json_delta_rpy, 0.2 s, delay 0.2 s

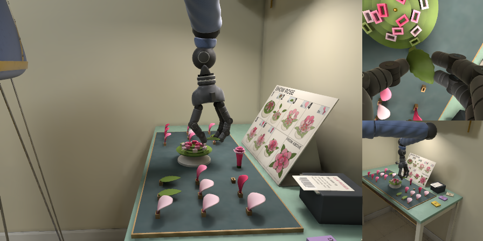R 770 -183 923, 8 -8 -99, 100 -2 8, 32, tips 0 -30 176, 15 22 178, -15 27 178. Base. Camera 436 -926 1174, 28 93 -23, 96 -29 -2

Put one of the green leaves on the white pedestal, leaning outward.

{"arm": {"grip": 0.12}}
